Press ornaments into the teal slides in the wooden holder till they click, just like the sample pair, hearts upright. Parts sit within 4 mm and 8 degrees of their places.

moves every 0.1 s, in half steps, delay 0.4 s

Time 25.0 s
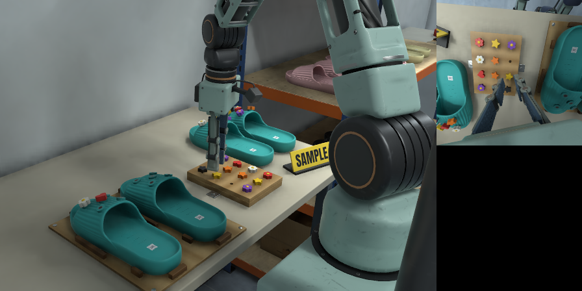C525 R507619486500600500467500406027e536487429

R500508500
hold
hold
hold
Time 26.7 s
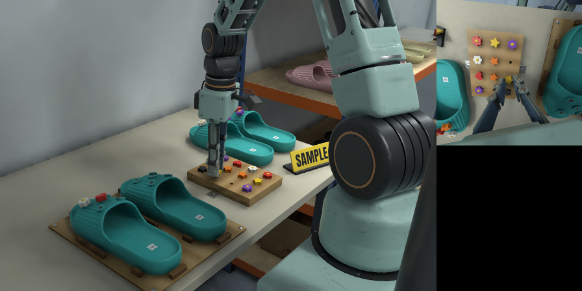C525 R507622486500600500468500405020e535489432

R416464456485512494500
R417470453485514494500
R414474453485514496500
R417478453485512496500
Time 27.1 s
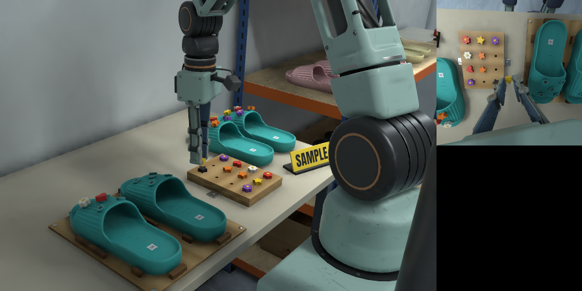C525 R495612480503600493461495408020e532487428

R413480451486512495500
R414486450486514495500
R416492449486514495500
R424504450486512495500
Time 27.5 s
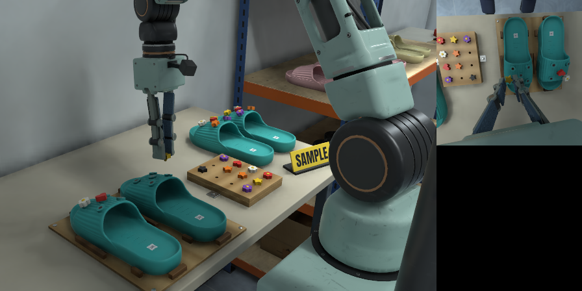C525 R477605470506598482452487414020e524490427

R441520455488510497500
R462524466492508499500
R485516484
R498506494
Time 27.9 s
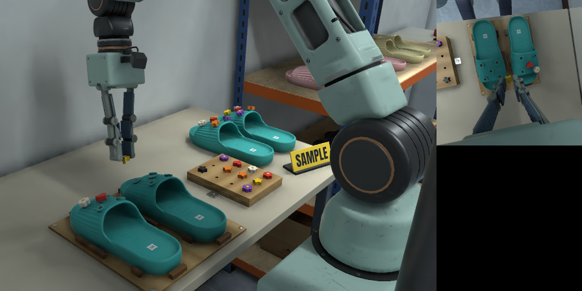C525 R458602458509595471443481420020e515496428

hold
hold
R504516492
R509530486
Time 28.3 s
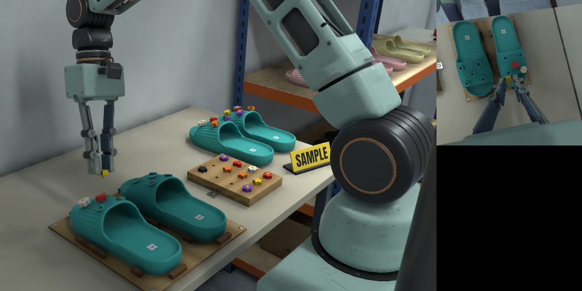C525 R451607452509594466439478424020e509501429

R508532484
R504524489500502500500
R502520493
R502518493
